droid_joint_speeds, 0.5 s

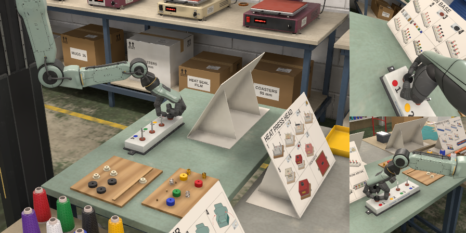R joints -41 0 97 -4 -60 7, 454 336 44, -1 0 -100, 82 57 -1, 14, tips 22 33 129, 23 79 130, 8 53 81, -14 50 73. Torso joints 836. Base. Camera 1587 -1248 988, -52 74 -43, 82 57 -2

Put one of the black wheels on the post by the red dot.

[0.00, 0.00, -0.04, 0.00, 0.03, 0.00, 0.86, 0.000, -0.007, 0.003, -0.001, 0.009, 0.003, 0.000, 0.000, 0.004, 0.000, 0.000, 0.003, 0.000, 0.000, 0.000, 0.000]
